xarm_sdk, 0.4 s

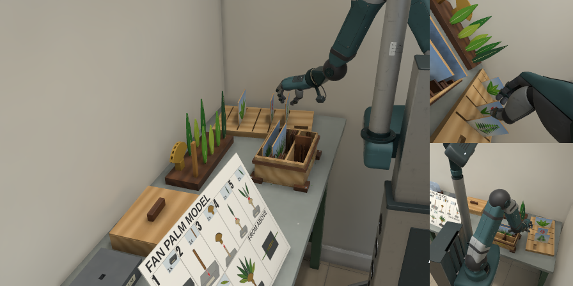R 300 455 164, 43 20 -88, 7 96 26, 20, tips 15 30 124, 21 65 126, 4 64 126. Base. Camera -1153 293 833, 83 25 -50, 27 -96 -5
arm.set_servo_cartesian([299.6, 455.2, 163.9, 163.8, 23.4, 169.2])
arm.set_gripper_position(176)
arm.move_thumb(15.2, 29.7, 124.3)
arm.move_index(20.9, 64.6, 125.7)
arm.move_middle(4.5, 64.4, 125.6)
base.move(0.0, 0.0, 0.0)

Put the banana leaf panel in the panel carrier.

arm.set_servo_cartesian([298.5, 455.2, 164.3, 163.8, 23.5, 169.2])
arm.set_gripper_position(177)
arm.move_thumb(15.3, 29.8, 124.4)
arm.move_index(20.8, 64.6, 125.7)
arm.move_middle(4.5, 64.9, 126.3)
base.move(63.4, -0.2, -0.3)
